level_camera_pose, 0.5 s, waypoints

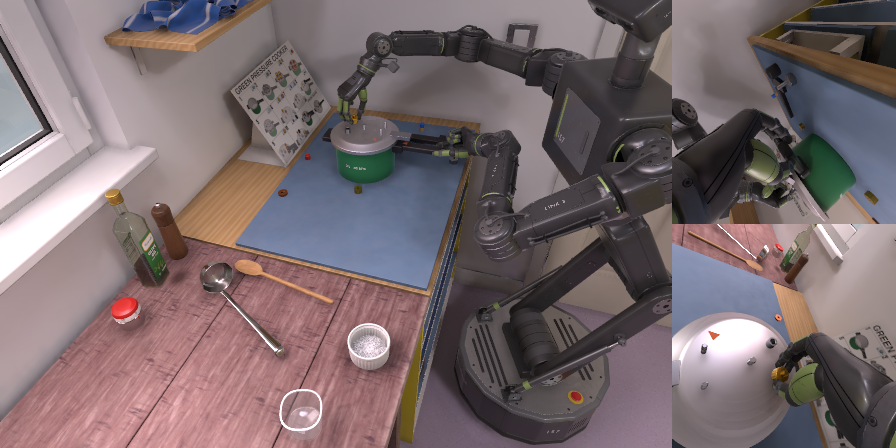R 6 706 1274, 0 100 1, -87 0 -49, 16, tips 15 32 124, 24 63 125, 6 64 125, -10 40 61, -21 40 55. L 248 762 1142, -91 30 29, -37 -26 -89, 23, tips 15 -28 124, 24 -65 125, 6 -67 125, -10 -43 56, -22 -42 51. Base. Camera 877, -5 67 74, 100 7 0
R502677568500600501413500451016t500500500i500500500m500500500r500500500l500500500 L562690536409530529463474411023t500500500i500500500m500500500r500500500l500500500 B500500500

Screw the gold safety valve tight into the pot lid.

R502676568501600501408500539002t502514495i498494498m499492496r500501496l500501497 L562690535409530528464474411009t499489497i499503499m500508497l501501500
